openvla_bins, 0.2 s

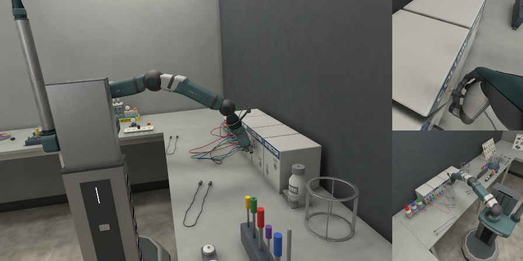R 260 86 1310, 43 52 74, 15 77 -62, 2, tips 18 35 105, 20 58 107, 7 45 62. Base. Camera 588, -8 -95 -30

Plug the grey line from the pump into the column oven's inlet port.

128 128 128 128 128 128 0 128 131 125 128 125 126 128 128 128 128 128 128
